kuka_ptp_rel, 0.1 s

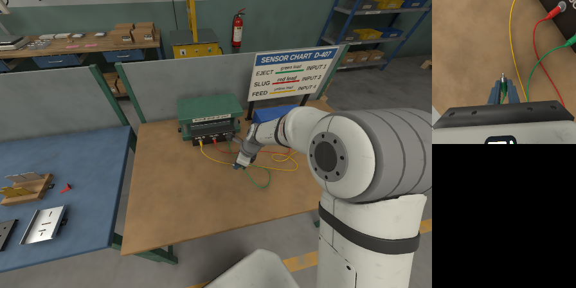R joints -66 33 105 22 38 -83, 240 520 65, -17 19 -97, 76 66 -1, 13. Torso joints 511. Base. Head 61 49. Camera -38 218 679, 32 57 -76, 87 -49 0

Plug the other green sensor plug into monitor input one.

PTP_REL {A1 1.76, A2 0.83, A3 -1.78, A4 -0.06, A5 0.29, A6 3.00}
GRIP(0.0)
